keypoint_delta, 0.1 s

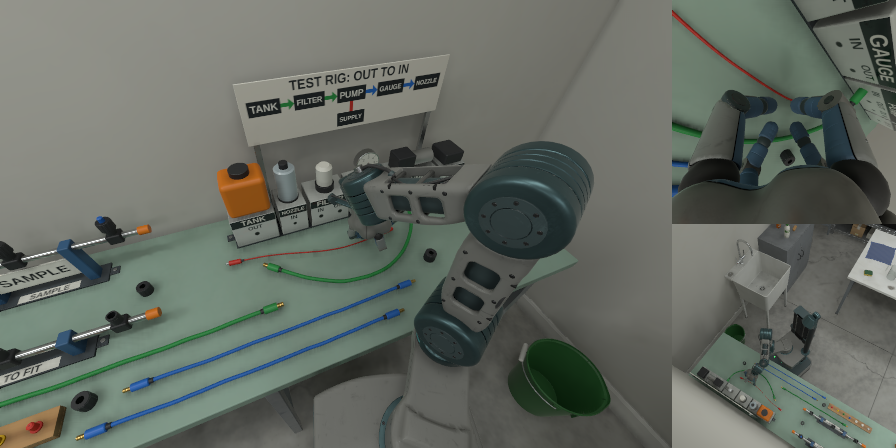R 106 571 506, 22 90 38, 93 -31 21, 32, tips 0 -26 157, 25 0 157, 0 25 157, -25 0 158. Base. Head -4 47. Camera 634, 0 73 68, 100 0 0

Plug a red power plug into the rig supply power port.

R500498510514502499526498475t500497500i503500500m500503500r497500500 B500500500
